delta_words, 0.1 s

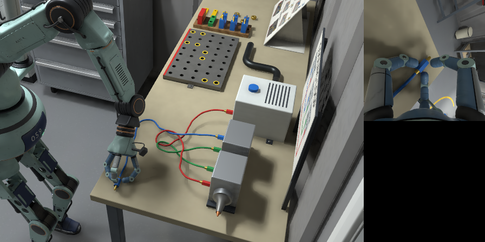R -162 1039 796, -13 72 -68, -93 -34 -18, 28, tips 0 -22 132, 19 11 133, -19 11 133. Base. Camera 1053, 3 69 72, 100 -4 0

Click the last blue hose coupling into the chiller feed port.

R left 1 down 2 near 1 tipaway 0 close 10t500505500i496497500m503497500
